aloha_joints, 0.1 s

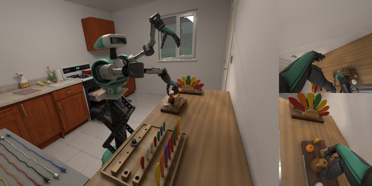R joints 99 25 -105 98 66 -56 57, 504 27 1001, -7 -3 -100, 90 44 -7, 37, tips 15 19 125, 24 71 126, 6 71 126, -10 42 57, -22 41 51. L joints 114 3 -57 67 61 -112 54, 491 -40 1393, 0 0 -100, -100 0 0, 96, tips 15 12 123, 21 -106 124, 4 -106 125, -13 -107 122, -28 -104 102. Torso joints 332. Base. Camera 512 -1071 1402, -25 91 -33, 97 23 -8
[1.998, 0.046, -0.989, 1.162, 1.072, -1.953, 0.941, 1.00, 0.015, 0.012, 0.123, 0.021, -0.106, 0.124, 0.004, -0.106, 0.125, -0.013, -0.107, 0.122, -0.028, -0.104, 0.102, 1.719, 0.441, -1.833, 1.705, 1.154, -0.975, 0.991, 0.39, 0.015, 0.019, 0.125, 0.024, 0.071, 0.126, 0.006, 0.071, 0.126, -0.010, 0.042, 0.057, -0.022, 0.041, 0.051, 0.332, 0.000, 0.000, 0.000]

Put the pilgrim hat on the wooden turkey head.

[1.996, 0.047, -0.990, 1.165, 1.072, -1.953, 0.942, 1.00, 0.015, 0.012, 0.123, 0.021, -0.106, 0.124, 0.004, -0.106, 0.125, -0.013, -0.107, 0.122, -0.028, -0.104, 0.102, 1.768, 0.460, -1.826, 1.724, 1.206, -0.991, 0.971, 0.53, 0.015, 0.014, 0.125, 0.024, 0.079, 0.125, 0.006, 0.079, 0.126, -0.010, 0.040, 0.063, -0.021, 0.039, 0.056, 0.332, 0.000, 0.000, 0.000]
